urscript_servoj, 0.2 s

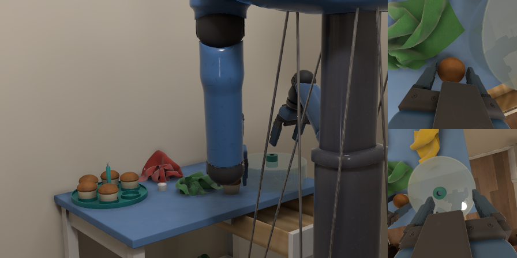R joints 19 -7 136 7 -107 -15, 417 -301 966, 39 0 -92, -1 -100 0, 94. L joints -41 7 101 -2 -93 6, 426 -77 860, 21 -15 -97, -57 -82 0, 72. Torso joints 702. Base. Camera -984 1012 1401, 81 -55 -20, -56 -83 -3
servoj([0.3274, -0.1186, 2.3676, 0.1292, -1.8671, -0.2597]) # right
rq_move(0) # right
servoj([-0.7169, 0.1242, 1.7652, -0.0288, -1.6267, 0.1030]) # left
rq_move(60) # left
set_torso([0.702])
set_base([0.000, 0.000, 0.0000])

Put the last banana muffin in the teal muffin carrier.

servoj([-0.7136, 0.1212, 1.7323, -0.0269, -1.5866, 0.1036]) # left
